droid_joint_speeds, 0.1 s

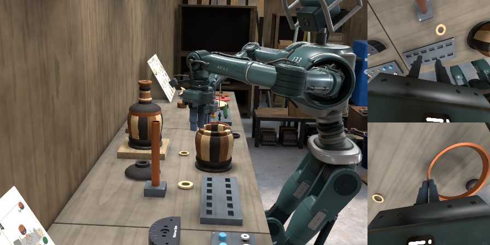R joints 96 56 -119 102 -92 65 -98, 444 -293 68, 0 1 -100, -59 -81 -1, 5. L joints 106 60 -99 98 99 -94 -171, 465 318 252, 0 0 -100, -49 -87 0, 34. Torso joints 416. Base. Camera 416 1632 634, 7 -96 -27, -100 -8 2

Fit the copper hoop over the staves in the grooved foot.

[0.29, -0.16, 0.20, 0.22, 0.22, 0.35, 1.78, 1.00, 0.00, 0.00, 0.00, 0.01, 0.00, 0.00, 0.01, 0.69, 0.002, 0.000, 0.000, 0.00]
